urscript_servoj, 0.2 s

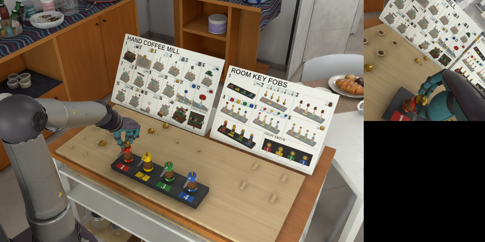R joints -55 5 -25 119 -22 23 36, 441 204 947, -1 0 -100, 98 21 -1, 17, tips 16 30 124, 24 62 126, 7 63 124, -10 43 56, -22 42 51. Torso joints 585. Base. Camera -104 -610 1783, 56 55 -61, 69 -72 -1
servoj([-0.9524, 0.0868, -0.4328, 2.0751, -0.3854, 0.4028, 0.6327])
rq_move(209)
set_thumb([0.016, 0.030, 0.124])
set_index([0.024, 0.062, 0.126])
set_middle([0.007, 0.063, 0.124])
set_ring([-0.010, 0.043, 0.056])
set_little([-0.022, 0.042, 0.051])
set_torso([0.585])
set_base([0.000, 0.000, 0.0000])

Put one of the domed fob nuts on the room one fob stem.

servoj([-1.2016, 0.1405, -0.6014, 2.0317, -0.6297, 0.5865, 1.1861])
rq_move(248)
set_thumb([0.017, 0.049, 0.119])
set_index([0.022, 0.052, 0.122])
set_middle([0.006, 0.055, 0.121])
set_ring([-0.010, 0.042, 0.056])
set_little([-0.021, 0.041, 0.052])
set_base([0.000, 0.000, 0.0001])
